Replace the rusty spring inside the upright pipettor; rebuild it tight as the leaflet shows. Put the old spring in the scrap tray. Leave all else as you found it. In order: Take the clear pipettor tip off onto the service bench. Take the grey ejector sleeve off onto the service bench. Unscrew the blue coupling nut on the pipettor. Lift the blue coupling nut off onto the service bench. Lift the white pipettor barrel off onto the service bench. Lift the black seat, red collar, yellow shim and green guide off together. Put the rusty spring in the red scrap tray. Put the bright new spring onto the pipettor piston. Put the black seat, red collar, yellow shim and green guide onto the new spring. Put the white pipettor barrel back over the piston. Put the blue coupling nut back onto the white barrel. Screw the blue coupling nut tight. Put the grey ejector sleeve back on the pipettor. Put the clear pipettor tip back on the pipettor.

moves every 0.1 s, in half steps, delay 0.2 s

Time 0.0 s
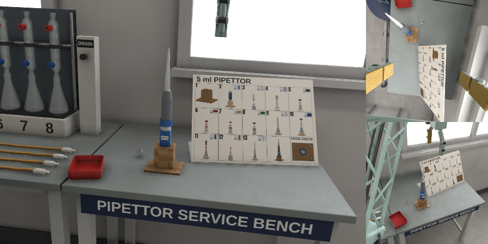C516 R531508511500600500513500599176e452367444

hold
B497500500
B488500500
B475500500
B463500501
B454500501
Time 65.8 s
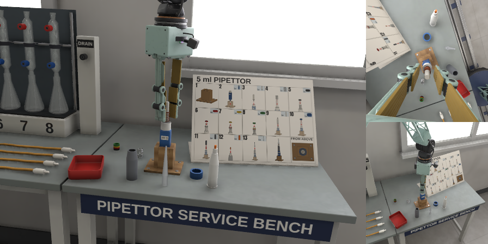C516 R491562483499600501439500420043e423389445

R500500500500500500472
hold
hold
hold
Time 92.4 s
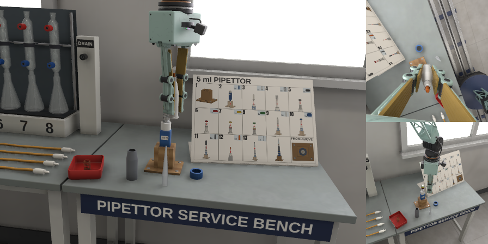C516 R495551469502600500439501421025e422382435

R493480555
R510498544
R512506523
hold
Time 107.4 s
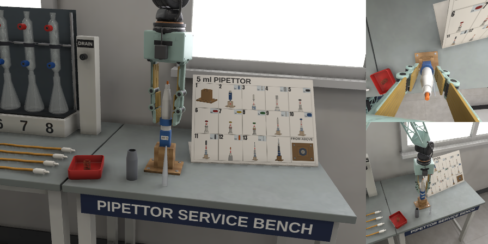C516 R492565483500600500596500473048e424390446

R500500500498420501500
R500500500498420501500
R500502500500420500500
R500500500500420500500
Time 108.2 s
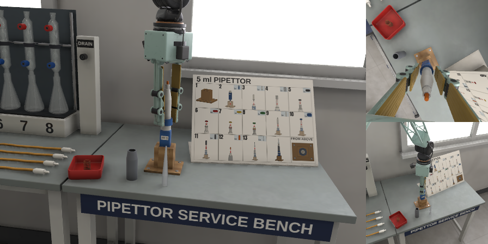C516 R491565483500600500557500582048e425390447

R500500500500420500500
R500500500500420500500
R500500500500420500500
R500500500500420500500
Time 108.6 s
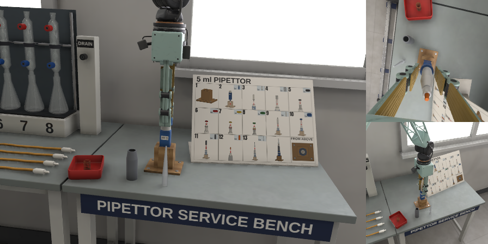C516 R491565483500600500491500600048e425390446

R500500500500420500500
R500500500500420500500
R500500500500420500500
R500500500500420500500
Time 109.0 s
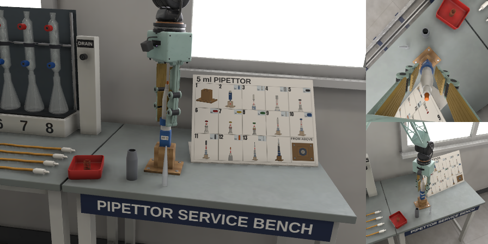C516 R491565483500600500441500580048e425390446

R500500500500420500500
R500500500500420500500
R500500500500420500500
R500500500500420500500
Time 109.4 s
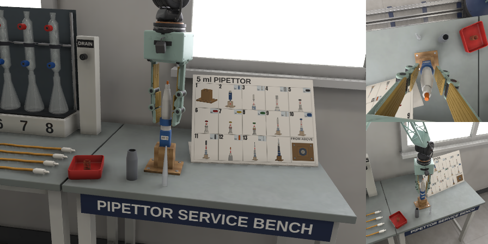C516 R491565483500600500403500523048e425390446

R500500500500420500500
R500500500500420500500
R500500500500428500500
R500500500500458500500
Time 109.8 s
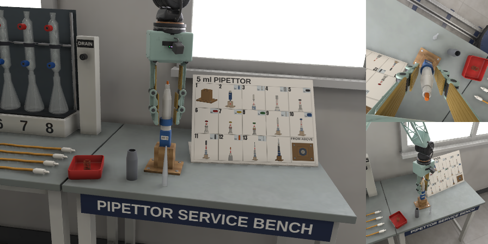C516 R491565483500600500405500470048e425390446

hold
hold
R500500500500502500479
hold
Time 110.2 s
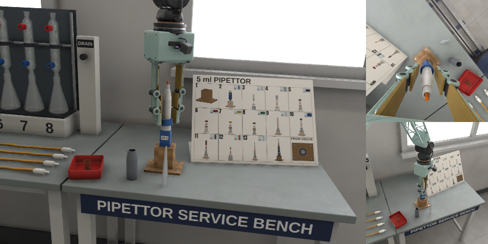C516 R491565483500600500416500446048e425391446

hold
hold
hold
hold
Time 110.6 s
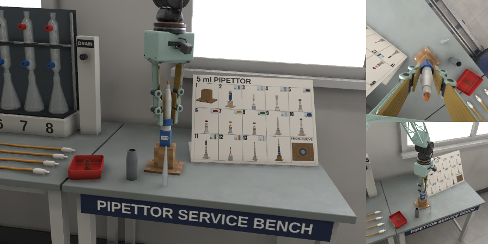C516 R491565483500600500416500446036e425391446

R500500500500508500500
R500500500500538500500
R500500500500566500500
R500500500500578500500
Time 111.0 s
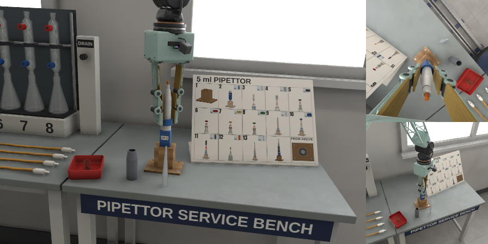C516 R491565483500600500412500452036e425391446

R500500500500580500500
R500500500500580500500
R500500500500580500500
R500500500500580500500
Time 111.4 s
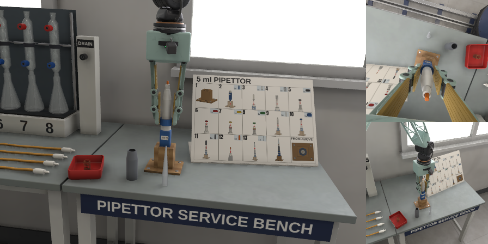C516 R491565483500600500400500509036e425390446

R500500500500580500500
R500500500500580500500
R500500500500580500500
R500500500500580500500
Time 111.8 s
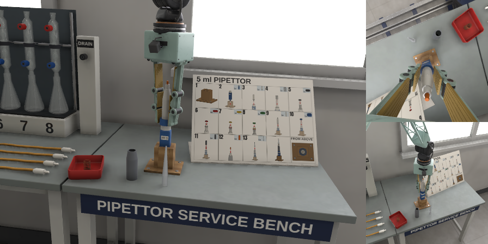C516 R491565483500600500424500566036e425390446

R498500501500580500500
R498500501500580500500
R500500500500580500500
R500500500500580500500
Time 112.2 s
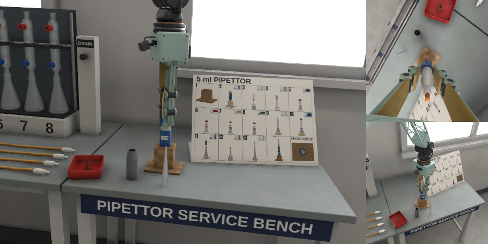C516 R492565483500600500484500599036e425390446

R498500501500580500500
R499500503500580500500
R499500503500580500500
R499500503500580500500
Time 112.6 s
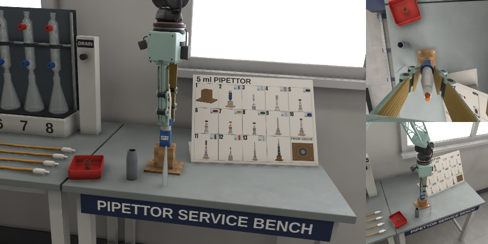C516 R491566482500600500538500593036e425390446

R501500502500580500500
R501500502501580502500
R499500503501580502500
R499500503500580500500
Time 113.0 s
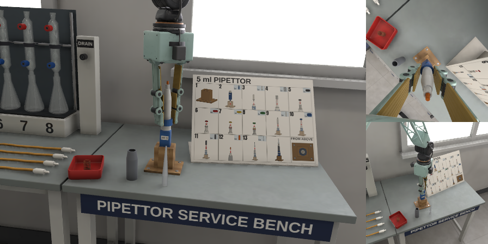C516 R491566482500600500584500553036e425390446

R499500503500580500500
R501500502501580502500
R501500502501580502500
R501500502500580500500
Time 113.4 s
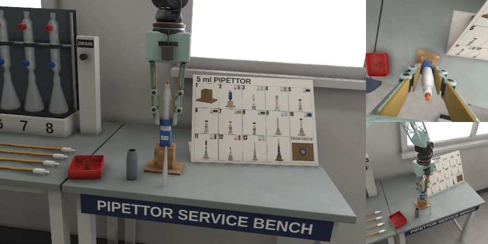C516 R491566482500600500599500487036e425391447

R501500502500580500500
R501500502503562501500
R501500502503528501500
hold
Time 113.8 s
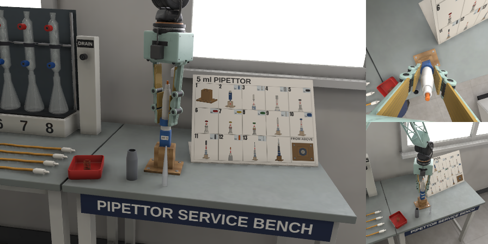C516 R491566482500600500579500439036e425391447

hold
R500500500500500500500
hold
hold
hold
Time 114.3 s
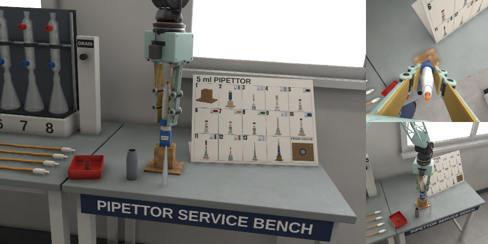C516 R491566482500600499574499433036e424390447

R500500500500500500512
hold
hold
hold
R500500500500498500500
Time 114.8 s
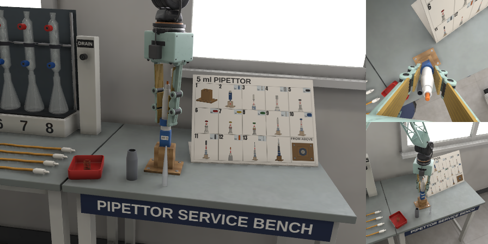C516 R491566482500600500574499433048e424390447

R500500500500476500500
R501500502501448502500
R501500502501434502500
R500500500500428500500
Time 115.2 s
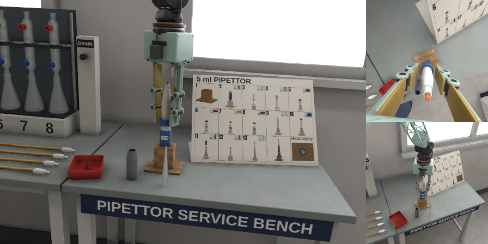C516 R491566482500600500582500443048e425390447

R500500500500424500500
R500500500500420500500
R500500500500420500500
R500498500500420500500
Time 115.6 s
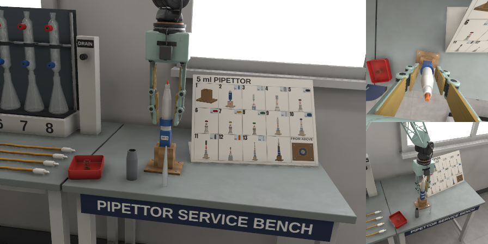C516 R491566483500600500600500497048e425391447

R501500502500420500500
R500502500500420500500
R500500500500420500500
R500498500500420500500
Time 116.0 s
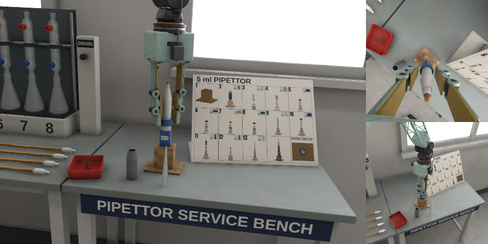C516 R491566483500600500583500556048e425391447

R500500500500420500500
R500500500500420500500
R500500500500420500500
R500500500500420500500
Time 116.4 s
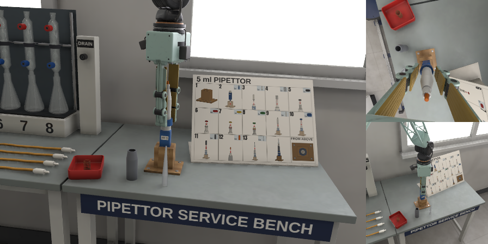C516 R491566483500600500528500596048e425391447

R500500500500420500500
R500500500500420500500
R500500500500420500500
R500500500500420500500
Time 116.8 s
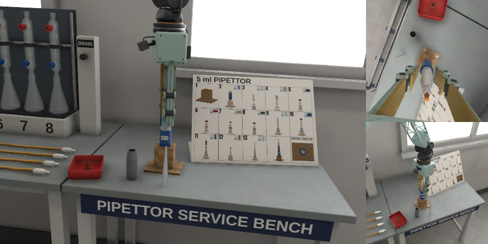C516 R492566483500600500474500597048e425390446

R500500500500420500500
R500500500500420500500
R500500500500420500500
R500500500500420500500
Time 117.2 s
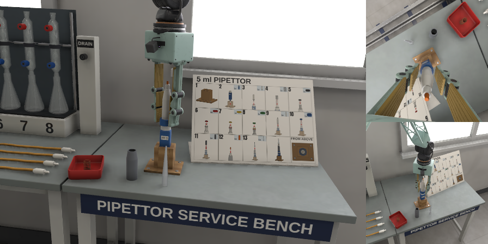C516 R491566483500600500423500563048e425390446

R500500500500422500500
R500500500500420500500
R500500500499420498500
R500500500499420498500
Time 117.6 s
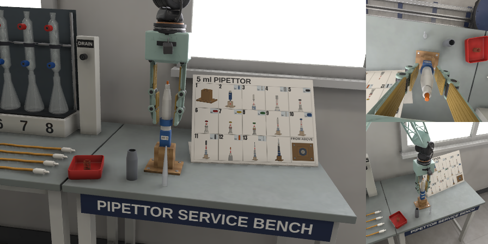C516 R491566483500600500400500507048e425391446

R500500500500422500500
R500500500500446500500
R500500500500478500500
hold
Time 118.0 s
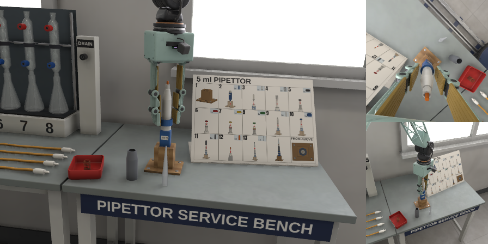C516 R492566483500600500413500450048e425390446

R500500500500500500479
hold
hold
hold
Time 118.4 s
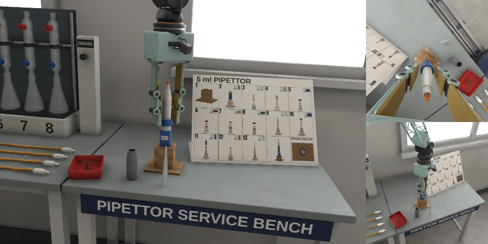C516 R491565483500600500416500445048e425390446

hold
hold
R500500500500502500500
R500500500500526500500
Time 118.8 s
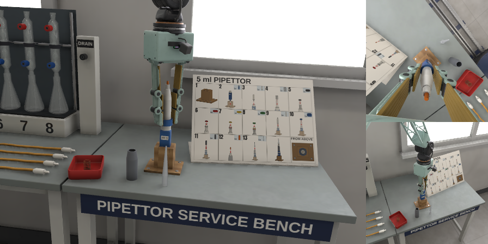C516 R491565483500600500416500446037e425390446

R500500500500558500500
R500500500500576500500
R500500500500580500500
R500500500500580500500
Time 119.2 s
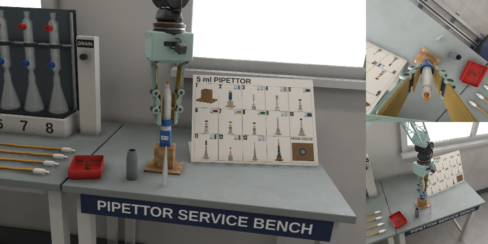C516 R491566483500600500404500472037e425390446

R500500500500580500500
R500500500500580500500
R500500500500580500500
R500500500500580500500
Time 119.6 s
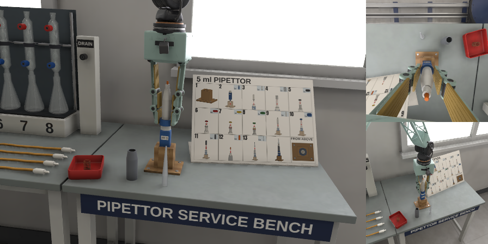C516 R491566483500600500409500541037e425391447

R500500500500580500500
R500500500500580500500
R500500500500580500500
R498500501500580500500
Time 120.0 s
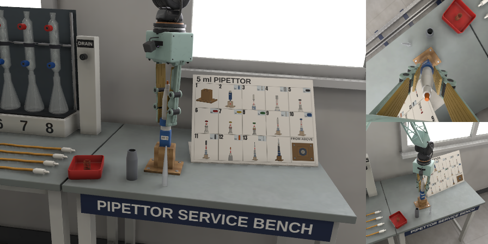C516 R492566483500600500443500582037e425391447

R498500501500580500500
R498500501500580500500
R498502501500580500500
R498502501500580500500
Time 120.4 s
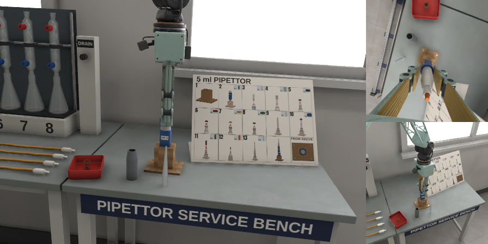C516 R492566483500600500501500600037e425391447

R498502501500580500500
R498500501500580500500
R499500503500580500500
R499502503500580500500
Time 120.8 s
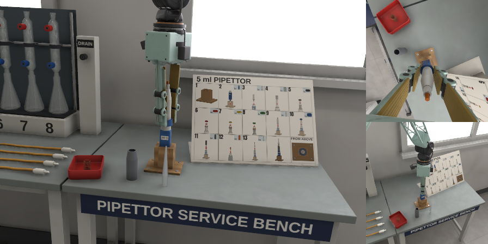C516 R492566482500600500559500581037e425391446

R499502503500580500500
R499500503500580500500
R499500503500580500500
R499502503500580500500
